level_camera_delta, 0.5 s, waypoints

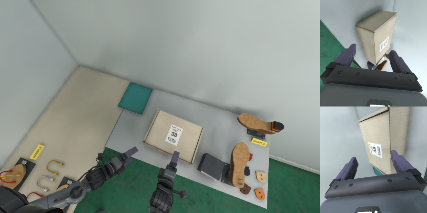R 68 777 45, 33 57 75, -23 82 -53, 94. L -152 805 75, 61 58 54, 44 -81 39, 94. Base. Head 20 66. Camera 1792, 0 91 41, 100 0 0

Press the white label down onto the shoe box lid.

done
